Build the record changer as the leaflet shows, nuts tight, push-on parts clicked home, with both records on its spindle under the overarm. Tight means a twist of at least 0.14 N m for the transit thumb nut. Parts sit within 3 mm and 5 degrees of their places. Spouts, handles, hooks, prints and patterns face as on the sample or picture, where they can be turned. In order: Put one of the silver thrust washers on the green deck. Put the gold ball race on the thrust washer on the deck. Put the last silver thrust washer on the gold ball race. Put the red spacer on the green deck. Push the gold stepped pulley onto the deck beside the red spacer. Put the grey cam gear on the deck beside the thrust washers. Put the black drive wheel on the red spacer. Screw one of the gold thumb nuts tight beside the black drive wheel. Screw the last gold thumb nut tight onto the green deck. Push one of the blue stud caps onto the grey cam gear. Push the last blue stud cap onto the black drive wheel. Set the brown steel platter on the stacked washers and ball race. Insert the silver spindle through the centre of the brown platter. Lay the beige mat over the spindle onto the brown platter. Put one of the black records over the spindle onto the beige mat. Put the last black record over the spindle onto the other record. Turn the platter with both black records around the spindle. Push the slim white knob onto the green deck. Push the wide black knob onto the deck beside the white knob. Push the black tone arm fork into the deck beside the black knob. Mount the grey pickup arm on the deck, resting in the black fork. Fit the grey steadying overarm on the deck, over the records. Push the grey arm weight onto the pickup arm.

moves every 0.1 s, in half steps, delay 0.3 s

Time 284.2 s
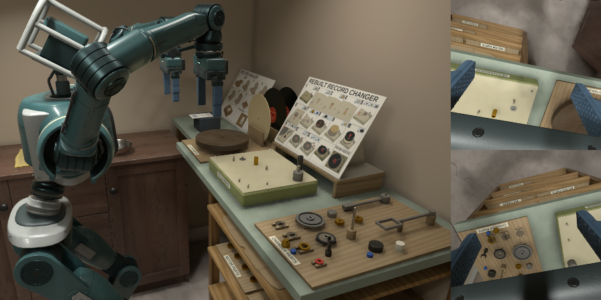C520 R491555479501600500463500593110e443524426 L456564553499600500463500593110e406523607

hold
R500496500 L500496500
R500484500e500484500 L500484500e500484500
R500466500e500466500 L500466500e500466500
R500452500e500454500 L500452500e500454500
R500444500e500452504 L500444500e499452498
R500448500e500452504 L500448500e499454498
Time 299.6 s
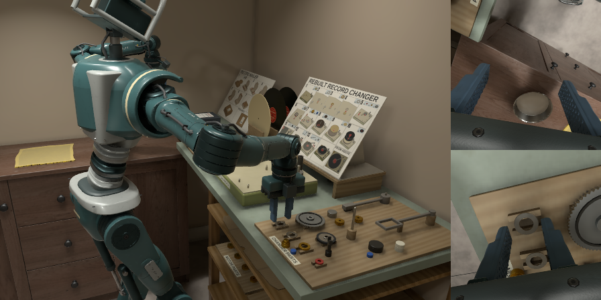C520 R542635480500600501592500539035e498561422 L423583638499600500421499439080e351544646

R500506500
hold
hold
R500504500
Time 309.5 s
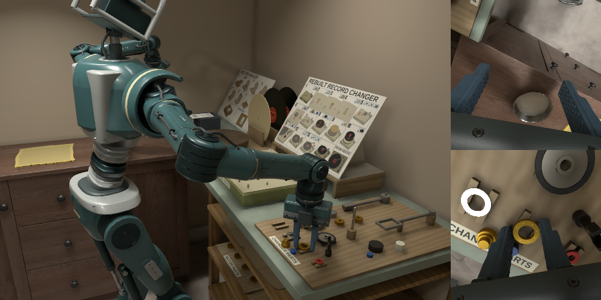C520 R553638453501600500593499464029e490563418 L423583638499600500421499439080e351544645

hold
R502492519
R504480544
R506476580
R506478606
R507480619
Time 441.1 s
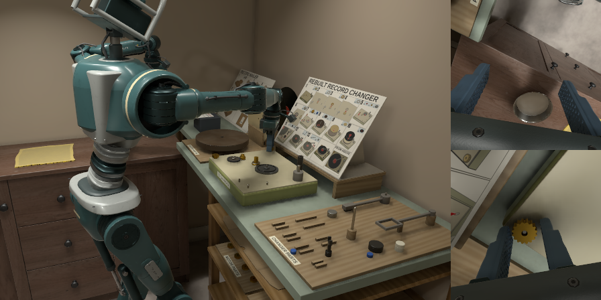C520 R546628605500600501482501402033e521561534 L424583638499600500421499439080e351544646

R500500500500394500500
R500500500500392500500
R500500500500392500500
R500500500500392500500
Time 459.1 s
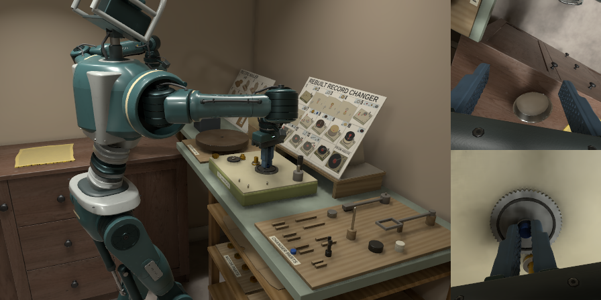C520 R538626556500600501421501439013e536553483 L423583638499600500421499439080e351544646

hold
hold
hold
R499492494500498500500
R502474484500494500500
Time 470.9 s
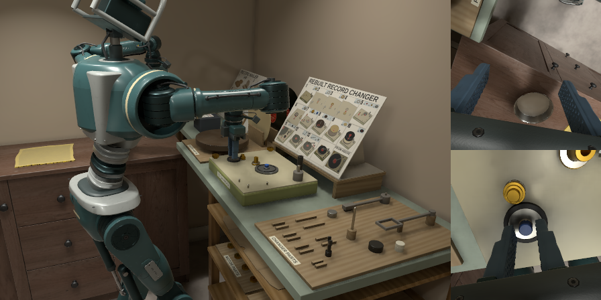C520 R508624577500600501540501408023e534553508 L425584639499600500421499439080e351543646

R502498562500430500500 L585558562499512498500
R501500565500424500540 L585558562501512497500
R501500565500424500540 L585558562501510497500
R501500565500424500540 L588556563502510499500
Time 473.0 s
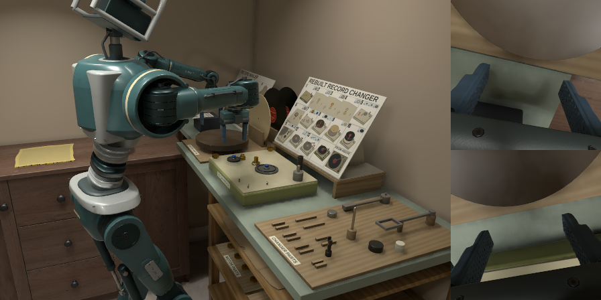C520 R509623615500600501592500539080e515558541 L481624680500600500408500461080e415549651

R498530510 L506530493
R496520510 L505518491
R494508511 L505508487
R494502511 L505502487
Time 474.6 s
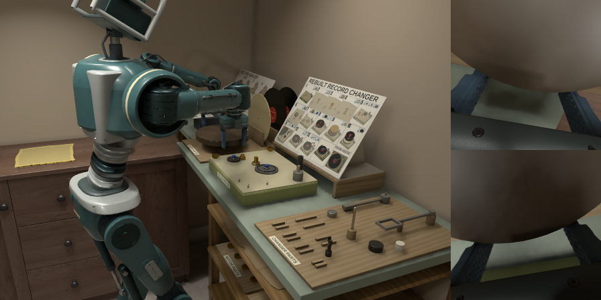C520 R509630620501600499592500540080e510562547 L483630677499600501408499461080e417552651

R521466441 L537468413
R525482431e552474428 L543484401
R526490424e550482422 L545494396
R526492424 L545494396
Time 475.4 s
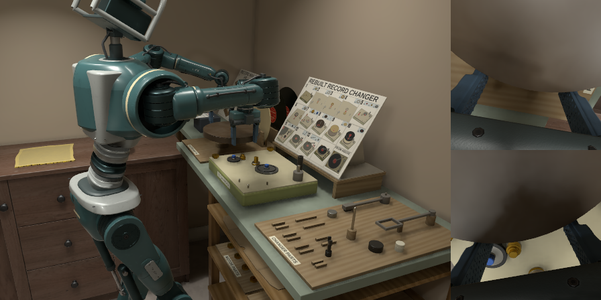C520 R519618595501600500592499539080e529552522 L494619652498600501408499461080e422543647

R528494423 L544496394
R527494425 L542494395
R528494423 L542494395
R528494423 L542496393
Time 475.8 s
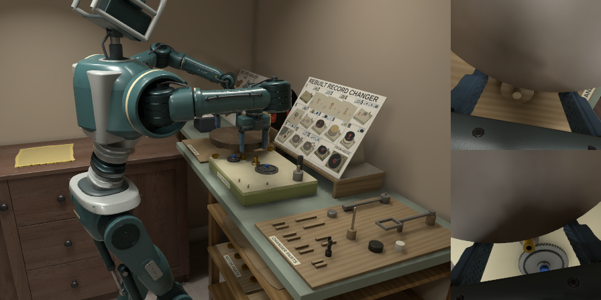C520 R528618575501600500592500539080e535552504 L502619632498600502408499461080e431540642

R529494425 L542496395
R528494427e492494425 L541496398
R522494440 L536496411
R515496454 L529496425
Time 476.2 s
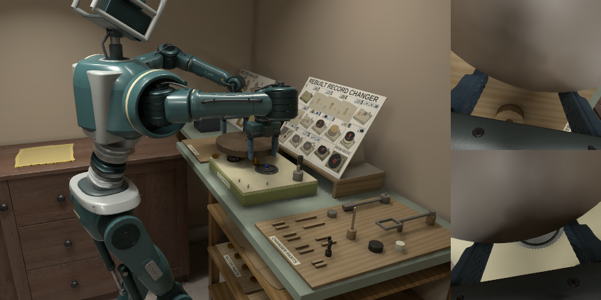C520 R535618557501600500592500539080e536552485 L510619614498600502408499461080e441540634

R508496473 L521498443
R503496486 L516498456
R499496498 L511498469
L508496477
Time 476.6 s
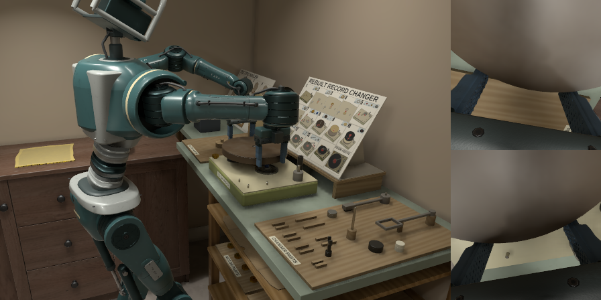C520 R540618544501600500592500539080e534552470 L515619601498600502408499461080e449542626

hold
hold
R492502512 L506502482
R494508511 L506508482
R494512511 L506512482
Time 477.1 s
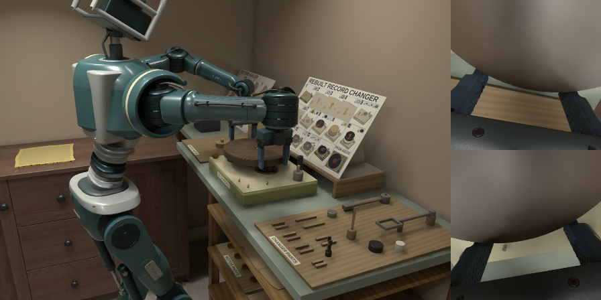C520 R542619540501600499592500539080e533552467 L516619597499600502408500461080e451542623

R495510513 L506512482
R493508514 L506510482
R493504514 L506506482
hold
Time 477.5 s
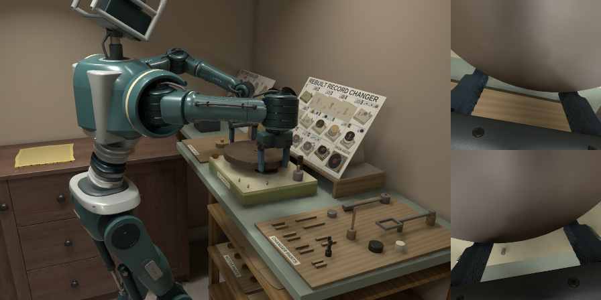C520 R542622540500600499592500539080e534553467 L517622597499600502408500461080e451543623

R492496512
hold
hold
R493494514
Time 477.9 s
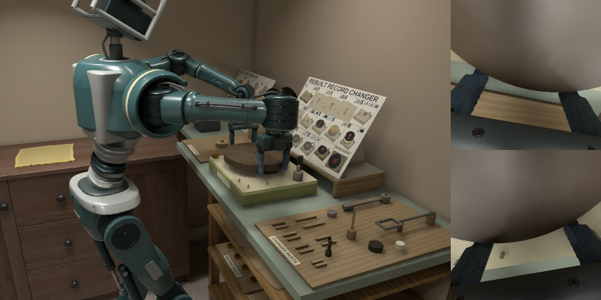C520 R542623540501600499592500539080e534554467 L517624597499600502408500461080e451545623

R493498514 L504500483
R493504514 L504506483
R493510514 L506512482
R493512514 L506514482
R493510514 L506512482
R493506514 L506508482
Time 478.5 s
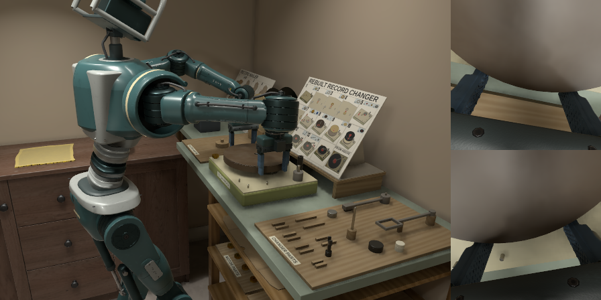C520 R542625540500600499592500539080e534554467 L517625597499600502408500461080e451545623

R493504514 L506506482
hold
hold
hold
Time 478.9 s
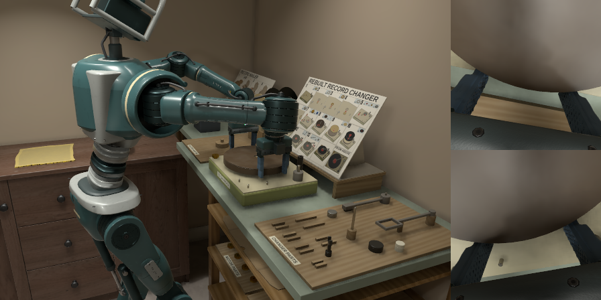C520 R542627540501600499592499539080e534555468 L517627597499600502408500461080e452547623

R498502505 L502504490
R501498497 L499500498
R502482490 L495488504
R507464482 L492470512500498500500
R516456471 L484454518500496500500e481464517
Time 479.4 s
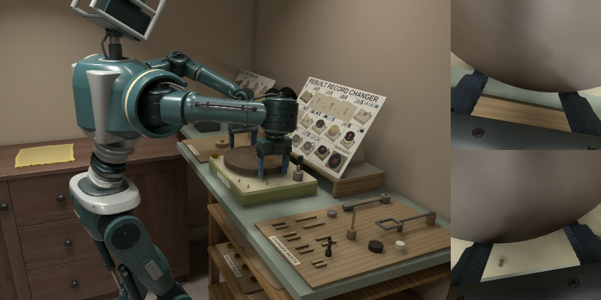C520 R542627540501600500592499539080e534555467 L517627597499600501408500461080e452547623

R527458456 L471450523500492500500e472458525
R545470431 L442456538500484500500e448454546
R559482410 L416464549499478503500e427456559
R565488398 L404468556499474503500
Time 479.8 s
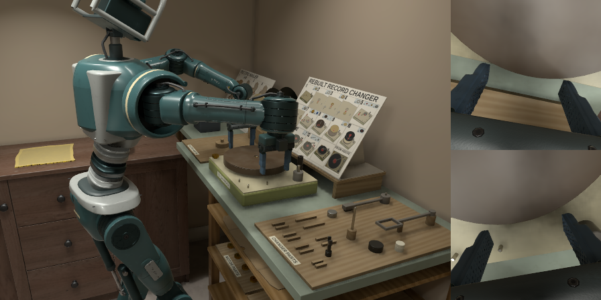C520 R543621537500600501592499539080e532554463 L515622599500600500408500460080e449543625

R567488398500500500460 L402468555498472501460
R568488399500500500460 L402468557498472501460
R568486399499500498460 L402468557498472501460
R566486400497500499462 L402470557499472503466e395476538
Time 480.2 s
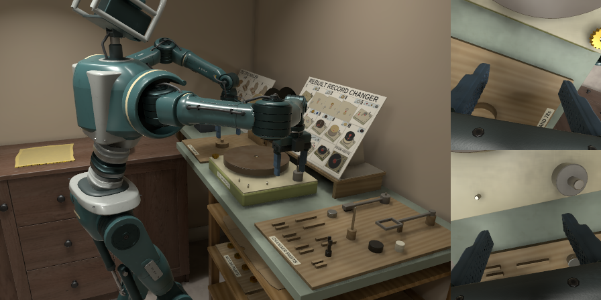C520 R554617519500600501592500539080e526553450 L500614608499600500415499448080e436534636

R567484398 L401470558499472503500e389478530
R566484400500500500500 L402468555499472503500
R566484400 L402468555499472503500
R565484403 L402468557501474502500
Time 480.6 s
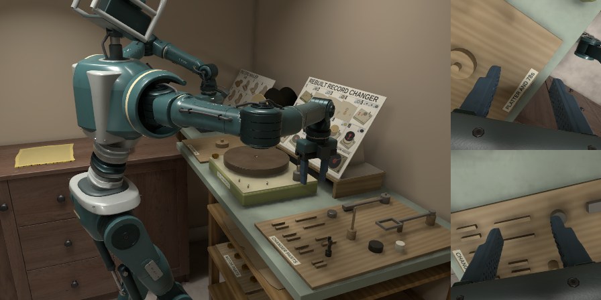C520 R568614498500600501592499539050e520554440 L480608620500600499427499431052e414528647

R560486411e501492502 L404470556501474502500e379534512
R542498436 L402470557499472503500e378542504
R523508466 L401470559499472503500
R508512488 L401468559499472503500
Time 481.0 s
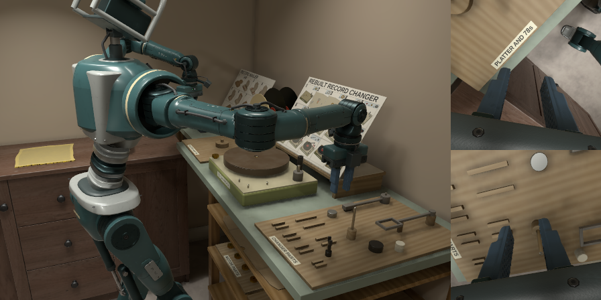C520 R582610477500600501592500538030e518555437 L459601631500600498442498419036e389528651

L401468558499472503500
L402468557499474503500
L403470559499474503500
L403468559501472502500
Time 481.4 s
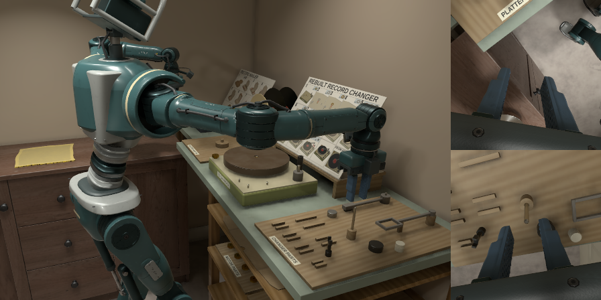C520 R588611467500600501592500539030e518554438 L439594642500600497459497409036e365537650

L404470556501474502500
L420474547499478503500
L441482536499484503500
L469490520
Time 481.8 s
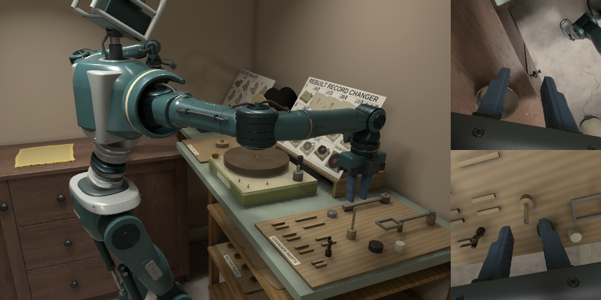C520 R588611468500600501592499539030e518554438 L419588654500600496477496403036e347551644

L488496507501496502500
L497498503501498502500
hold
hold
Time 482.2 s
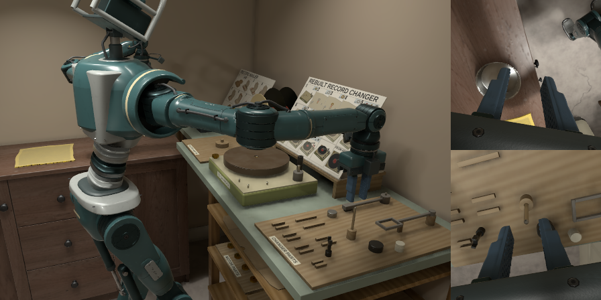C520 R587611468500600501592499539030e518554438 L407584661500600495489495401036e342558640

hold
R502514499
R501530497
R501540497
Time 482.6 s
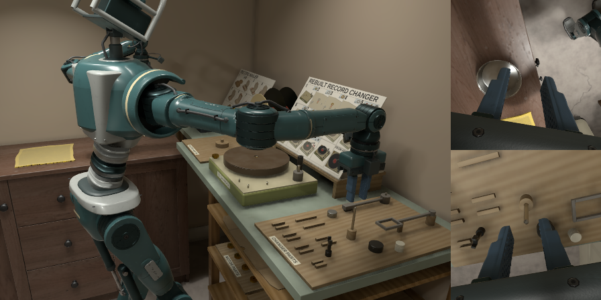C520 R588611468500600501592499539030e518554438 L407584661499600496490496401036e342558640

R500542500
R500542500
R500538500
R500528500
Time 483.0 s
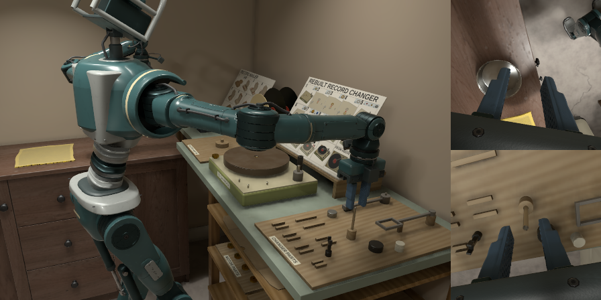C520 R588617467500600501592499539030e518555438 L407584661499600496490496401036e342558641

R500518500
hold
hold
R500500500500500500470
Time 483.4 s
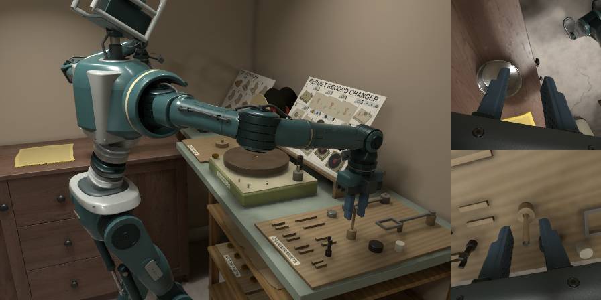C520 R588624467500600500592500539030e519556439 L407584661499600496489496401036e342558641

hold
hold
hold
hold
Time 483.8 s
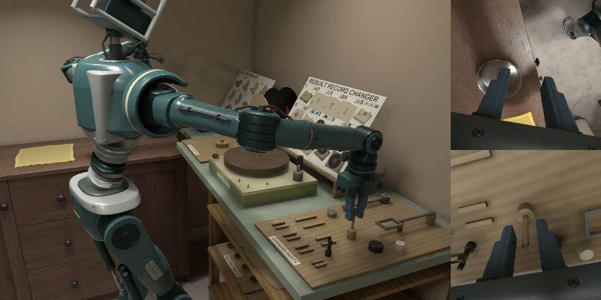C520 R588625467500600501592499539020e519556439 L407584661499600496489496401036e342558641

hold
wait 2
R500482500
R500464500
R498448505
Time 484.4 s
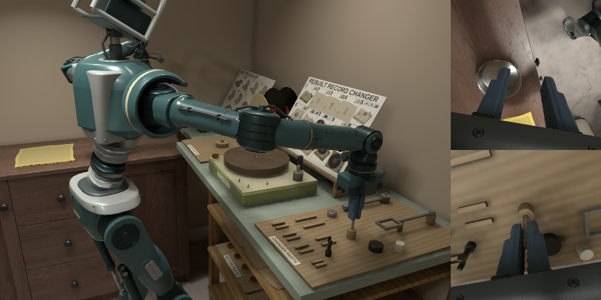C520 R588625467500600501592499539005e519556439 L407584661499600496489496401036e342558641

R491440515
R480428535
R468424553
R457438573
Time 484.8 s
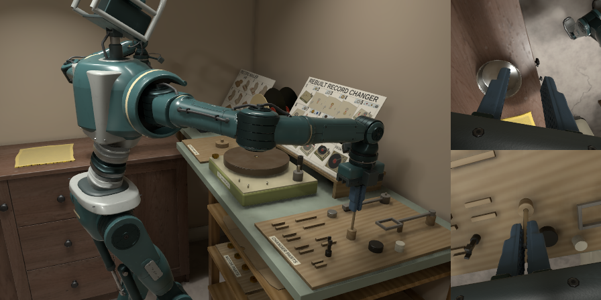C520 R588618467501600500592499539005e519555439 L407584661499600496489496401036e342558641

R448462587
R443484596
R443496596e513488521
R442500599
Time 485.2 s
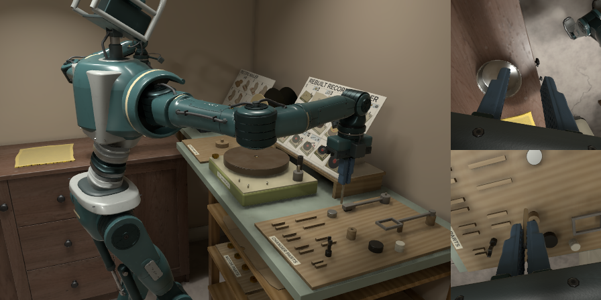C520 R580603480501600501592499539005e518553438 L406584661499600496490496401036e342558641

R442498599
R440502599
R441500601
R442500599
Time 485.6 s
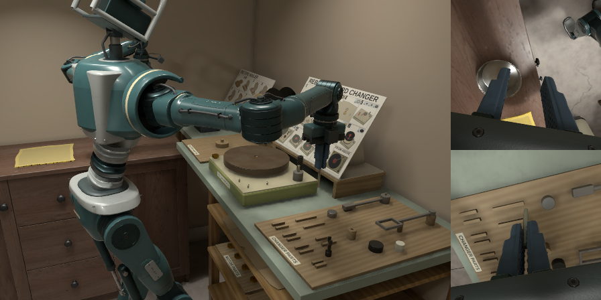C520 R568602501501600501592499539005e521551441 L407584661499600496489496401036e342558641

R442500599500500500500e530482561
R442500599
R442498599 L500500500
R442500599
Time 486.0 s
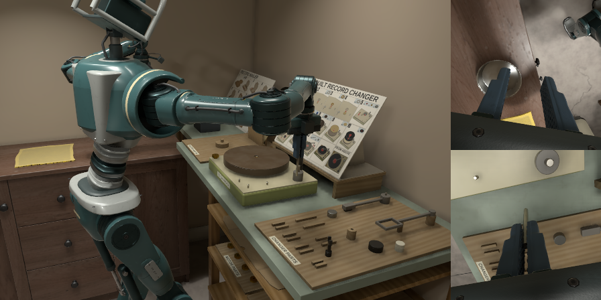C520 R556602522500600501592500539005e527550451 L407584661499600496489496401036e342558641

R442500599
R442500599
R442500599
R445498595e507486593
